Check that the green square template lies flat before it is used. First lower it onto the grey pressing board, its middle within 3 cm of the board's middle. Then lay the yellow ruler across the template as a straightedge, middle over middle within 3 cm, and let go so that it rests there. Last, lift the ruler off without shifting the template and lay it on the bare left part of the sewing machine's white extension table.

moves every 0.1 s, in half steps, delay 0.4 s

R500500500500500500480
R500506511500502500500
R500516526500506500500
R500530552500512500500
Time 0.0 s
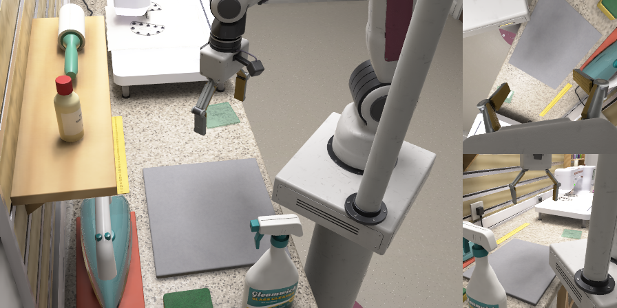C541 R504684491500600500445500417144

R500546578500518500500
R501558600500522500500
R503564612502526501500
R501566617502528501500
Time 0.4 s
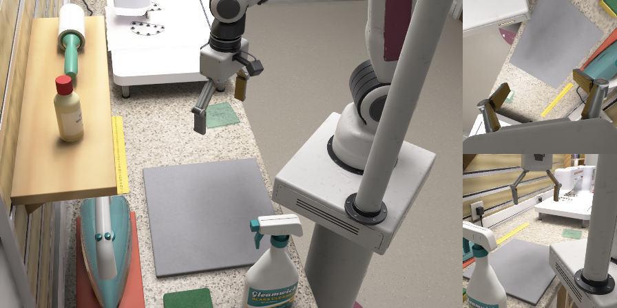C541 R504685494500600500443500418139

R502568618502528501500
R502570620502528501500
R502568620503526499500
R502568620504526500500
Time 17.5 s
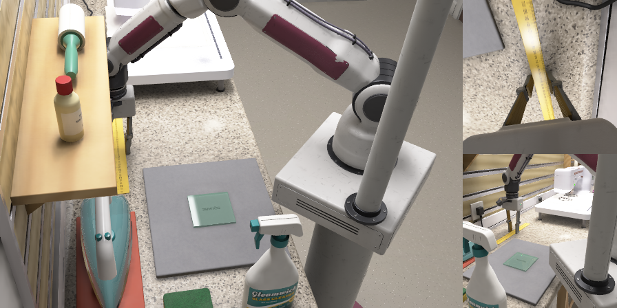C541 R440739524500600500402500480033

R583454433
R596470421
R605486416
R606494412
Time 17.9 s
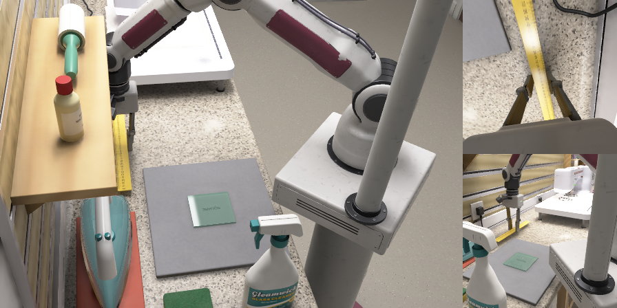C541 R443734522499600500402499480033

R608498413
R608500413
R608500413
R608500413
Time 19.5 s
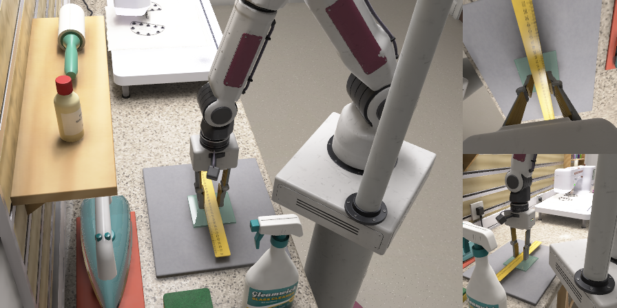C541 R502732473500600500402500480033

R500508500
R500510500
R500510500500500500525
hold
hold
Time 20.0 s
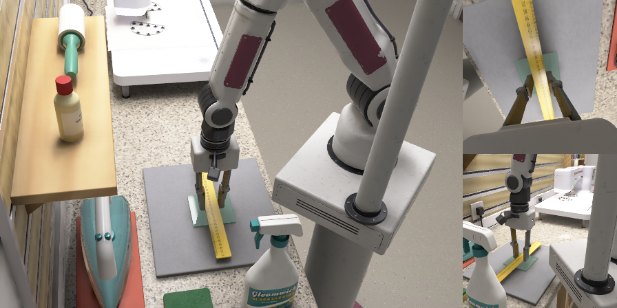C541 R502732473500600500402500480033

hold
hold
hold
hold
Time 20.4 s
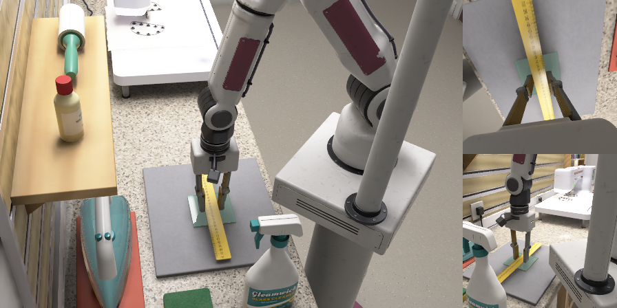C541 R502734473500600500402500480033

hold
R502488496502500501500
R503474488504500500500
R507462468510502502500
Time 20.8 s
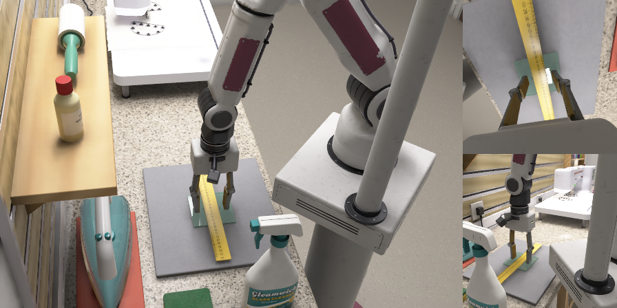C541 R502734473500600500402500480058

R510458450514500502500
R513466432516500503500
R514478426516500504500
R513490432514500504500
R511496448510500502500
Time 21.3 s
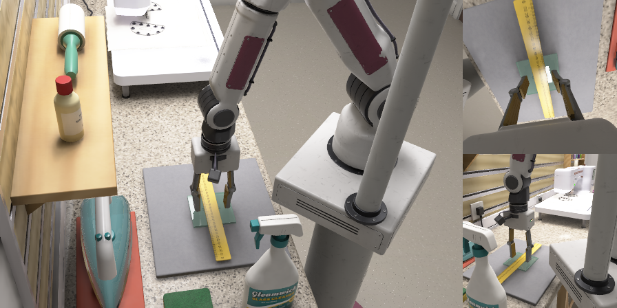C541 R502731471500600502402500480058

R506500470
R504500486
hold
hold
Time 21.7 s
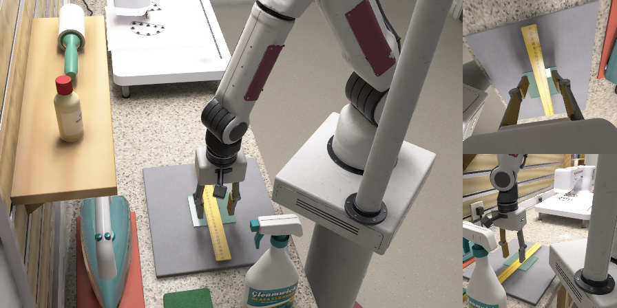C541 R505726460498599511402500480058

hold
hold
R500510500
R500522500
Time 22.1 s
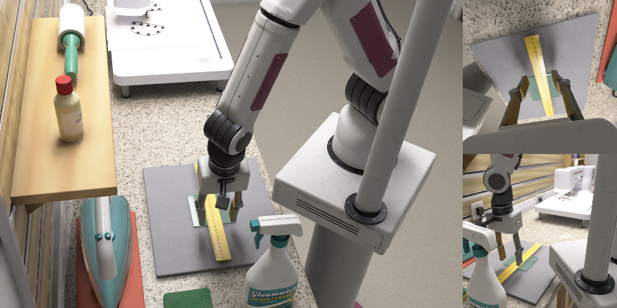C541 R505726456497599514402500480058

R500536500
R500542500
R500538500
R500530500
R500518500
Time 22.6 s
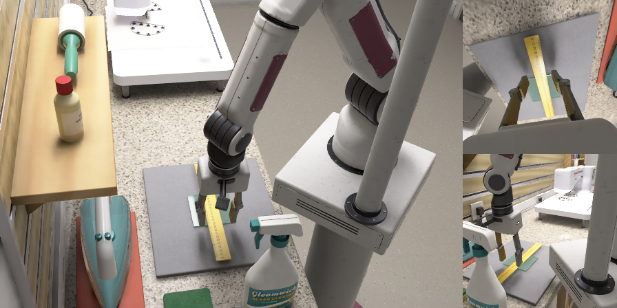C541 R505728456497599513402500480058

hold
hold
R500500500500500500465
hold
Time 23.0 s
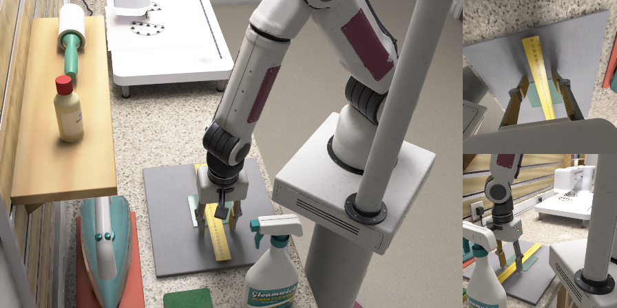C541 R505734456498599513402500480058

hold
hold
hold
hold
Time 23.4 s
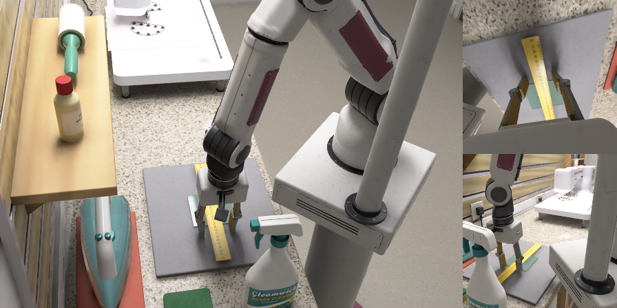C541 R505735456498599513402500480058

hold
hold
R499482502
R499460508
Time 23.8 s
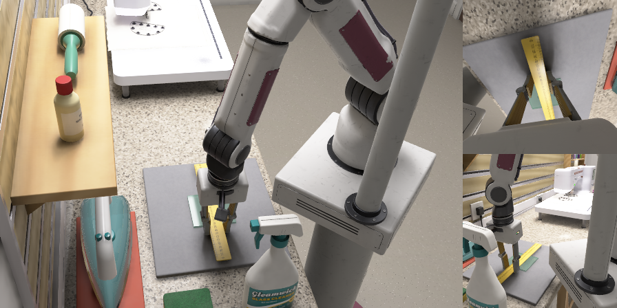C541 R505735456498599513402500480033

R496436524500494500500
R495426548502488501500
R490432576502476501500
R487444599502464501500
R485460617503458499500
R484468626502454501500
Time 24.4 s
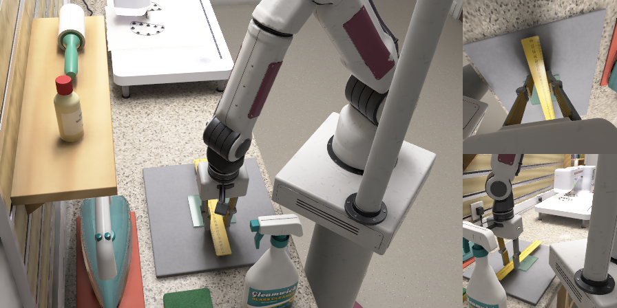C541 R505730457497599513402500480033

R484474632502454501500
R483474634502454501500
R484476632503456499500
R483476627503458499500
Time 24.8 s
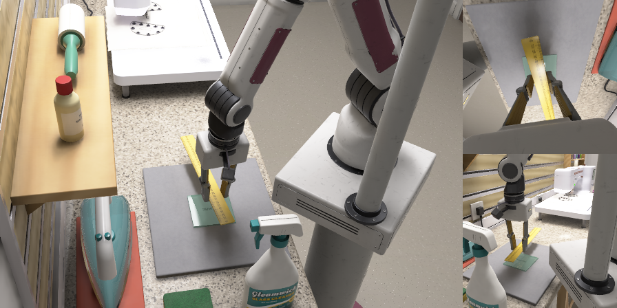C541 R503720471495599512407500463033

R485476624504458502500
R485476619504460502500
R485478619504460502500
R483480617503460499500
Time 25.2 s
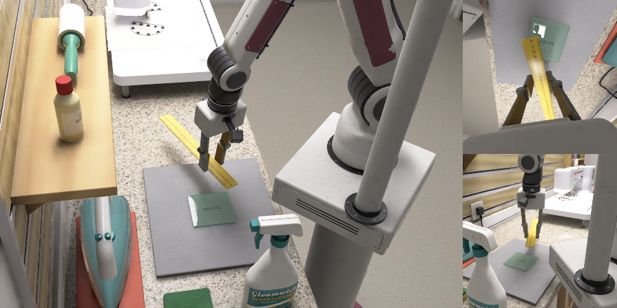C541 R501716493492599510420499441033

R485480619503460499500
R485482619502458501500
R484484621502458501500
R484488626502458501500
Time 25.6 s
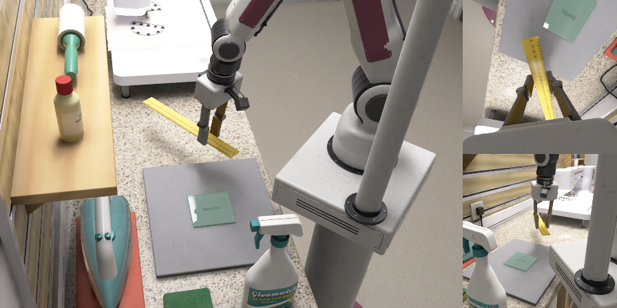C541 R498712512489599508436499423033

R483488629502458501500
R484490632502460501500
R483492634502464501500
R484496636503466499500
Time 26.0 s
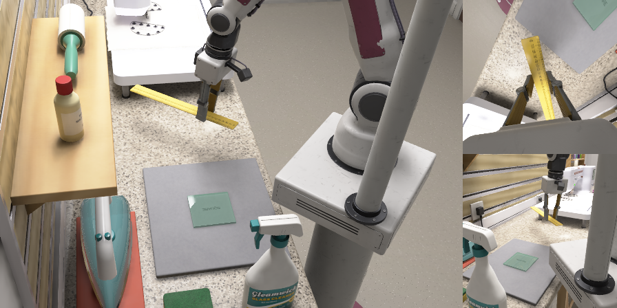C541 R496709532487599505455499411033

R483500638502468501500
R484502636502468501500
R484504636502468501500
R484506636502466501500
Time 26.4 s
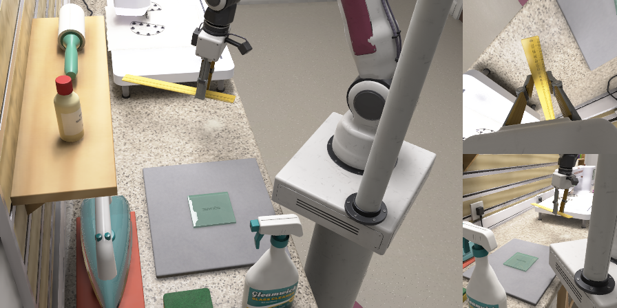C541 R493707553486599502477499403033

R484508636502466501500
R484512630502466501500
R486518622502470501500
R488526595502478501500
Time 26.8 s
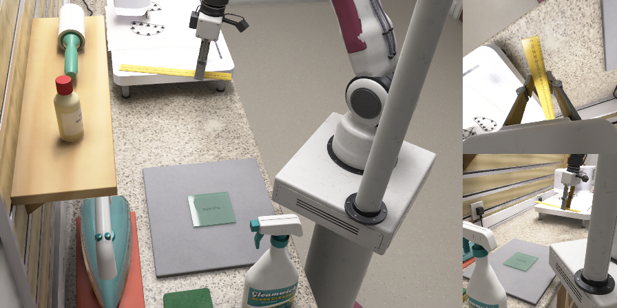C541 R491707576486599499495499400033

R492532566
R495526537
R497514516
hold
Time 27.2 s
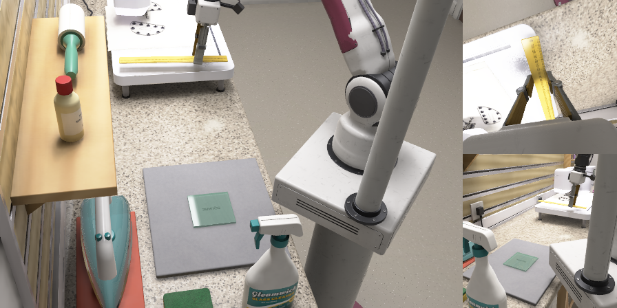C541 R488709597487599497515499401033

R500500500502500501500
R500500500
hold
hold
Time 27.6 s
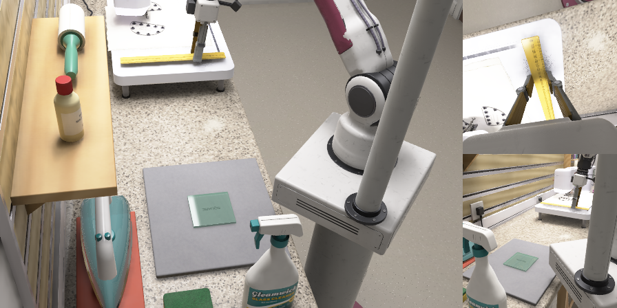C541 R487713606487599496520499402033

R500502500
R500508500
R500512500
R500514500
R500514500
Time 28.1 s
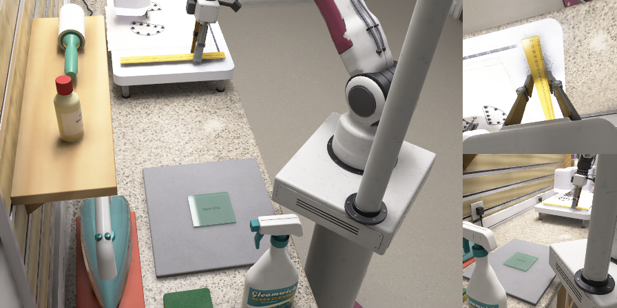C541 R487713606486599497520500402033

R500514500
R500516500
R500500500
hold
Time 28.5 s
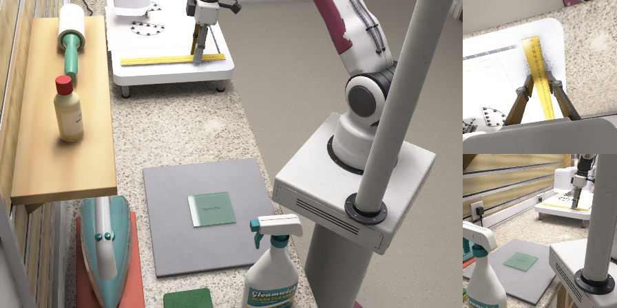C541 R487715606486599497520500402033

hold
hold
hold
hold
R500500500500500500525
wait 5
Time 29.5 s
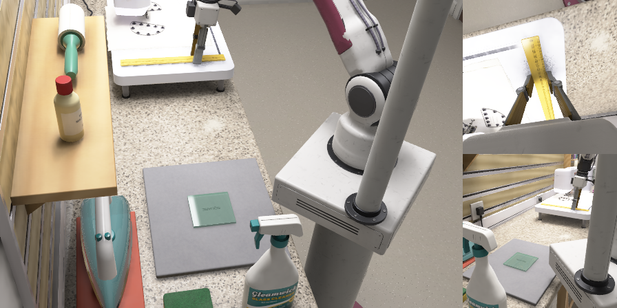C541 R487715606486599497520500402033

R501492498
R504474495
R513452486
R532432466
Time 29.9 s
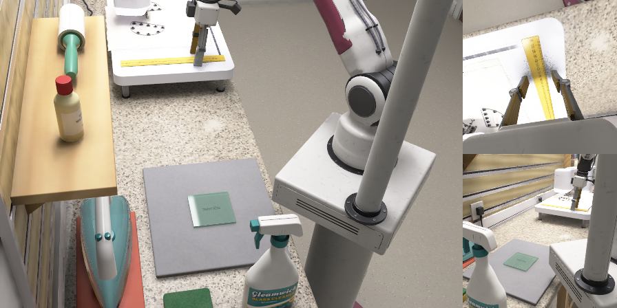C541 R487715606486599497520500402058

R551422446
R566424430
R570434427
R559448436
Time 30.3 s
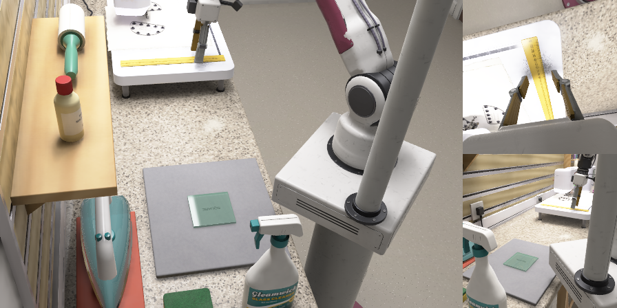C541 R488711605486599497520500402058

R544464453
R523480475
R511492489
hold
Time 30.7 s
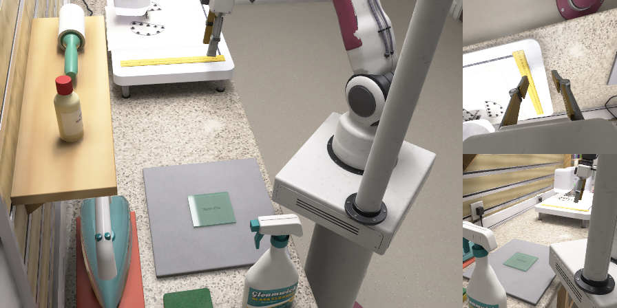C541 R498699594486599498520501402058

hold
hold
hold
hold
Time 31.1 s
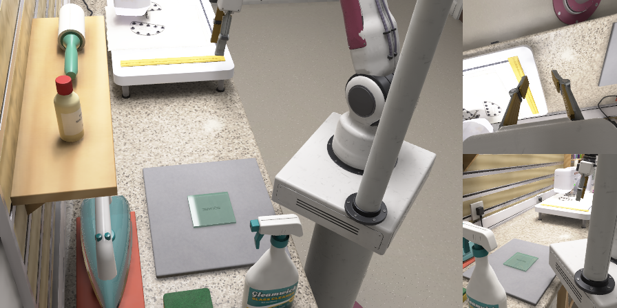C541 R502695590486599498520500402058

hold
hold
hold
hold
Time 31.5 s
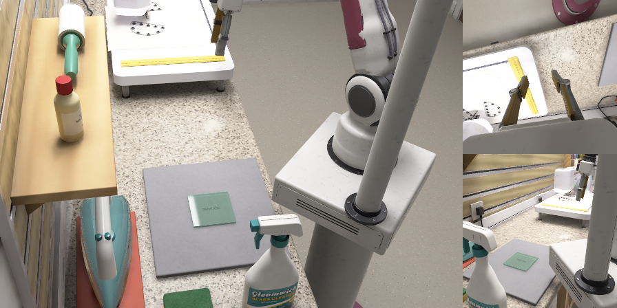C541 R502695590486599497520500402058

hold
hold
hold
hold
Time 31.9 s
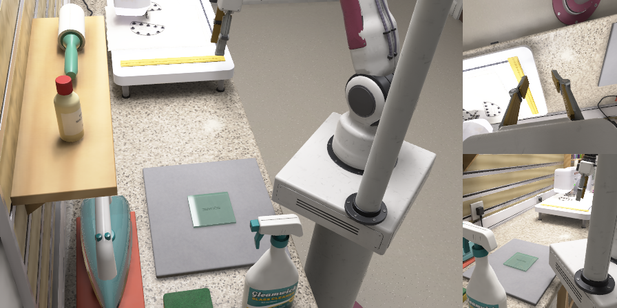C541 R502695590486599497520500402058

done
